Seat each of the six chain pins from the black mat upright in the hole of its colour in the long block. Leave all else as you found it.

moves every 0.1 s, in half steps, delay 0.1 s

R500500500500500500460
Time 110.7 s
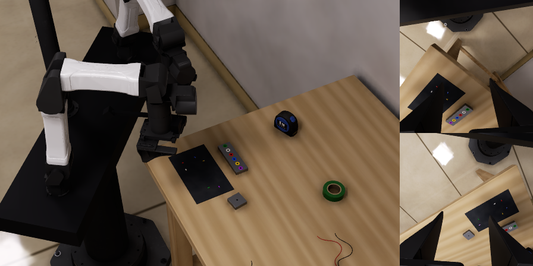C546 R461825544500600501524499597075 L466844611501600499523500597075

R504510507498506501460 L504500502500498500500
R514526517499514503460 L512500504500496500500
R525544529501524504465 L524500510500490500500
R534558540502534506500 L540502519500484500500
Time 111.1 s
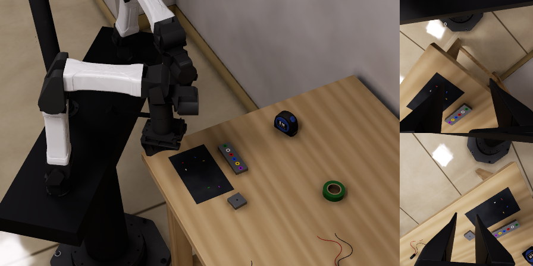C546 R462828546499600501529500596020 L467844611501600500522500598075

R540566548502538506500 L551502528500480500500
R544574550501540504500 L561500536500476500500
R543580549501540504500 L562498542500474500500
R539584546502540506500 L562498545500474500500
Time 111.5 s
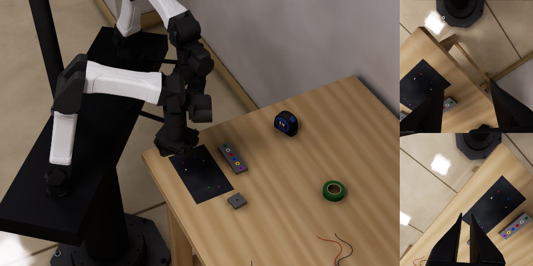C546 R470841555497600501553500585015 L478844617501600500507500600075

R536586546502538506500 L555500545498476501500
R534590547502538506500 L549498544498478501500
R529588543502536506500 L540498538500482500500
R525580536501532504500 L527496525499488498500
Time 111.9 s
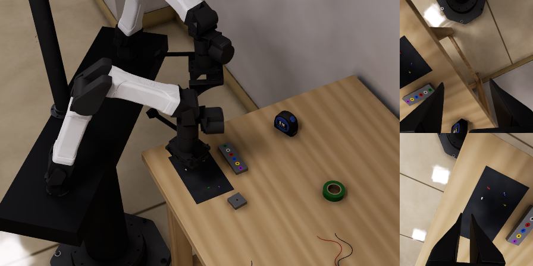C546 R478858564494600504574502567015 L489844626500600500491500600075

R521566527502524503500 L515496514499494498500
R516554520502518503500 L506496508
R510542515501512502500
R505534511501508502500
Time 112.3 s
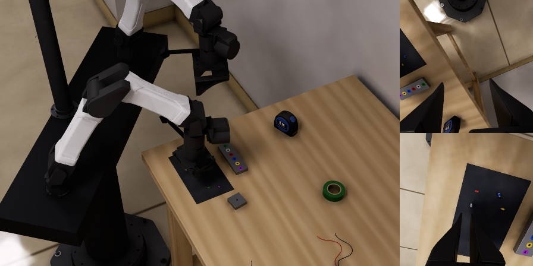C546 R482870569493600505584503554015 L491844628501600500487500599075

R500524507
R498518504
hold
hold
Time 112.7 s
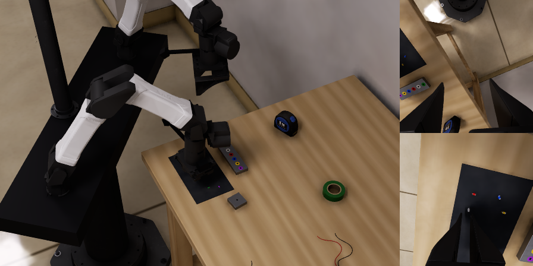C546 R482873569493600506585503553015 L491844628501600500487500599075

R499508503
R502512506
R504516509503500501500
R504516507
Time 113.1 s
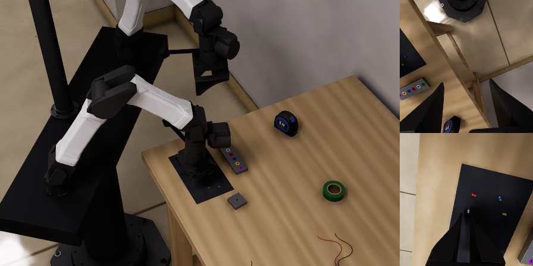C546 R483875570493600506585503553015 L491844628501600500487500599075

R504514507503500501500
R503512505
R501510502
R501510504
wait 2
R501510502501500502494
hold
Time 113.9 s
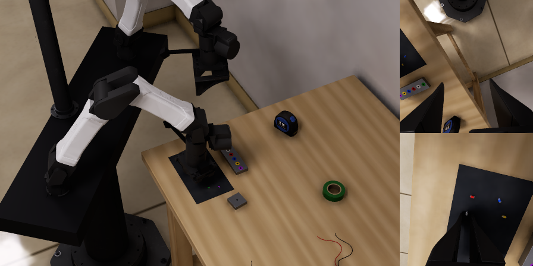C546 R483876570493599507585503553014 L491844628501600500487500599075

hold
hold
R499512503500500500494
hold
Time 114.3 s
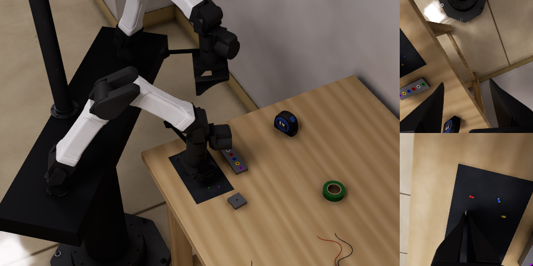C546 R483876570493600507585503553003 L491844628501600500487500599075

hold
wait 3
R503490505502500499500
R507472507501498497500
R514470507493492493500
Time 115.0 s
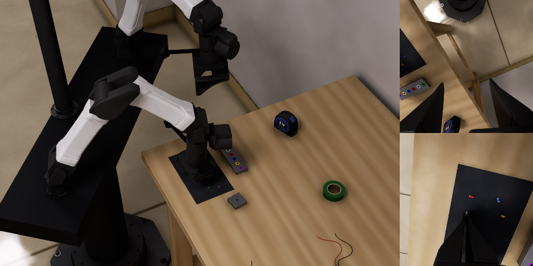C546 R483875570492599507585503553003 L491844628501600500487500599075

R523478509487484487500
R531482513483476482500
R536480517481472479500
R537476519480472477500
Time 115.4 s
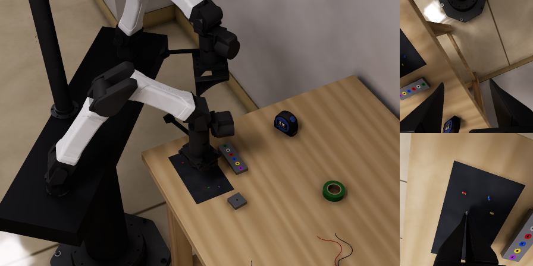C546 R488871573502600496576501565003 L491844628501600500487500599075

R535476520479472476500
R531480518482470476500
R527484515482470476500
R530484516483470475500
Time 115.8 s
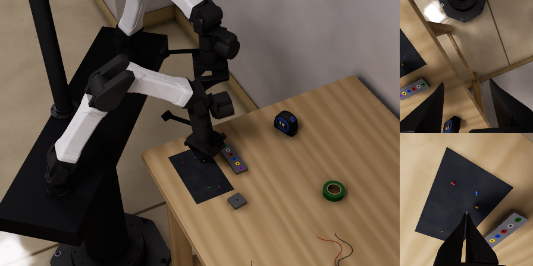C546 R493869576516598486564501577003 L491844628501600500487500599075

R531484518485470474500
R530484519485470474500
R530486519486470473500
R530488519486470473500
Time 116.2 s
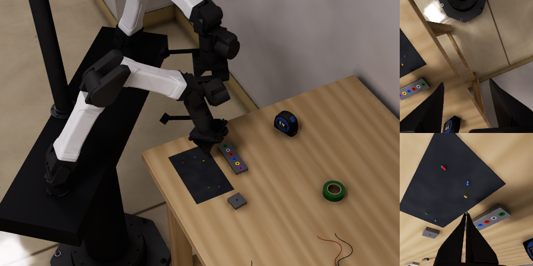C546 R499866579536591481547500588003 L491844628501600500487500599075

R531488518488470472500
R530490516491472472500
R528490517493472471500
R528490517494470470500
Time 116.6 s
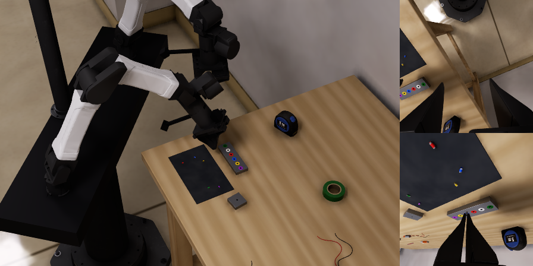C546 R505865583558580485526499597003 L491844628501600500487500599075

R528490520495468472500
R528492517497470471500
R527494515497470471500
R524502510498474475500
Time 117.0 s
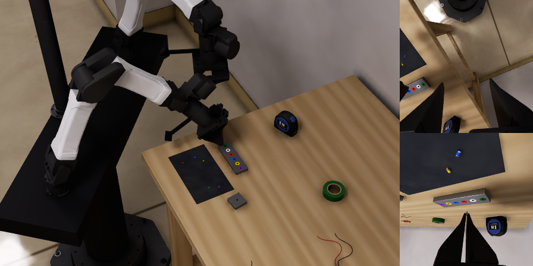C546 R510865586572569495508498600003 L491844628501600500487500599075

R518510509498478479500
R516510509500482486500
R511514505500486490500
R508516502500492493500
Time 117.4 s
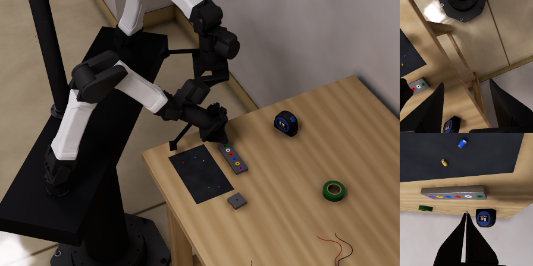C546 R514866588581558507493498600003 L491844628501600500487500599075

R502520499
R499518498500496500500
R499514496500498500500
R499510498
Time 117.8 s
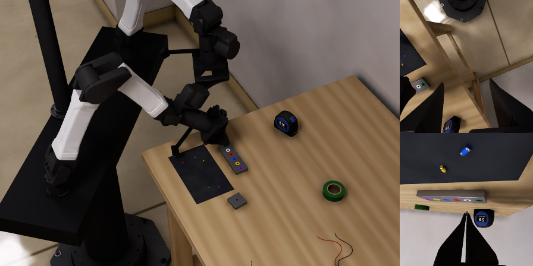C546 R515868588582557508491499600003 L491844628501600500487500599075

hold
hold
R499510498
R499514498
R499518496
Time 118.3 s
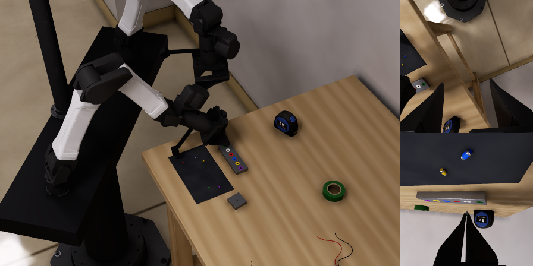C546 R515869589582556509491499600003 L491844628501600500487500599075

R499516498
R499514498
R499512498
hold
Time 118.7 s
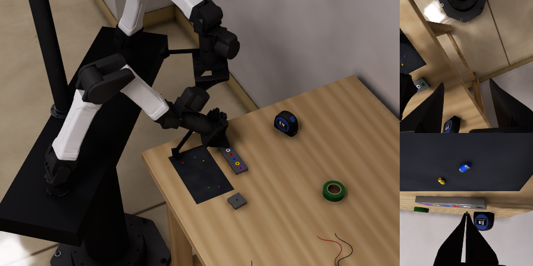C546 R515871588582556508491499600003 L491844628501600500487500599075

hold
hold
R496510498
R496512498
R498514494
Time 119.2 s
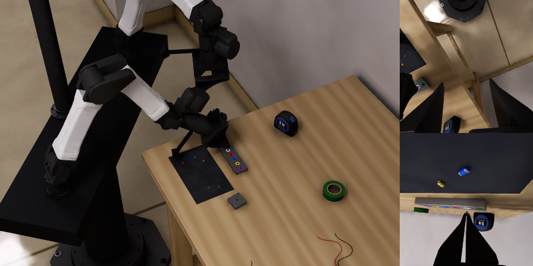C546 R515871589582556509491499600003 L491844628501600500487500599075

R500512493498500501500
R499514496
R501516494498502501500
hold
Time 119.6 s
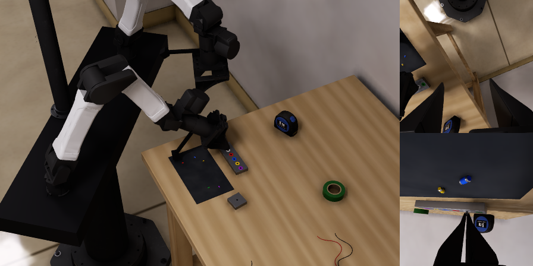C546 R515872588582556508491499600003 L491844628501600500487500599075

R498516494
hold
R496514493
R496512493
R495506496498500504500
R493500497499498503512
hold
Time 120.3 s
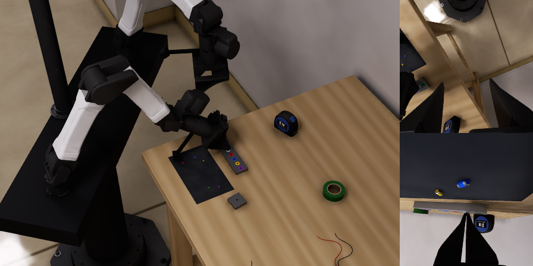C546 R515873589583556509491498600003 L491844628501600500487500599075

R494500499499498503500
hold
R496498501
R497486499498500501500
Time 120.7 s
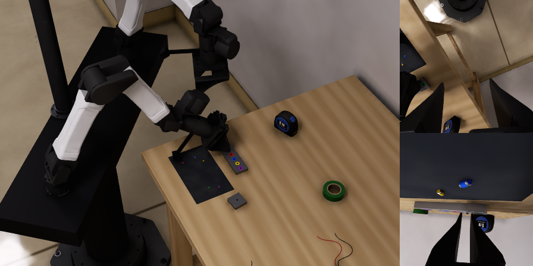C546 R515873588582556509490498600015 L491844628501600500487500599075

R501476497500500500500
R503478498
R504486502501500497500
hold
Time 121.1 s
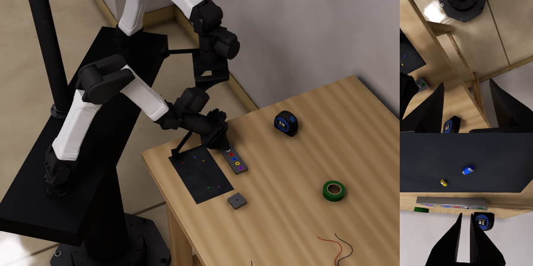C546 R515870588582556509490499600015 L491844628501600500487500599075

hold
R495486496499498506500
R486480493500496514500
R477478491499494523500
R472480490496492529500
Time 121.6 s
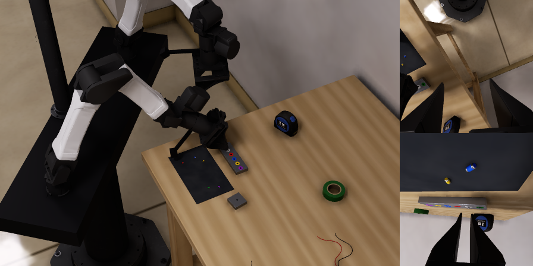C546 R513869587579560509489499599015 L491844628501600500487500599075

R466484489495490532500
R461486488496490534500
R459494486495492535500
R461502488493492536500
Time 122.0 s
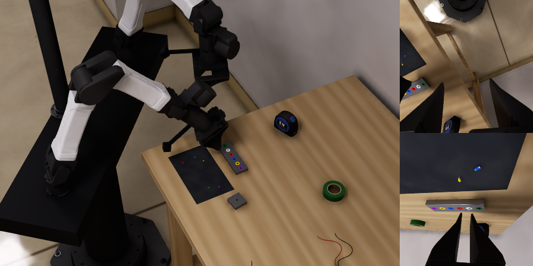C546 R505868585561579511483499599015 L491844628501600500487500599075

R463502489493490536500
R462502487492490534500
R461504485492492534500
R459504489490492536500
